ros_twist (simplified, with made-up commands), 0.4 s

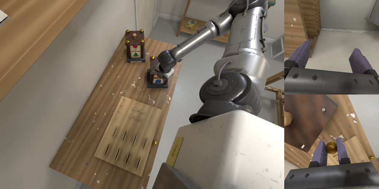R 240 -439 236, -3 -11 -99, -96 30 0, 25. L 279 518 287, 0 0 -100, 0 100 0, 94. Base. Head -62 68. Camera 186 -50 857, 17 -33 -93, -89 -46 0

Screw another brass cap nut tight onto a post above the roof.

right_twist: {linear: {x: -0.029, y: -0.111, z: 0.027}, angular: {x: 0.17, y: -0.02, z: 0.70}}
right_gripper: {position: 0.000}
left_twist: {linear: {x: 0.000, y: 0.000, z: 0.000}, angular: {x: 0.00, y: 0.00, z: 0.00}}
left_gripper: {position: 0.094}
cmd_vel: {linear: {x: 0.000, y: 0.000}, angular: {z: 0.000}}
head: {pan: 0.00, tilt: 0.00}
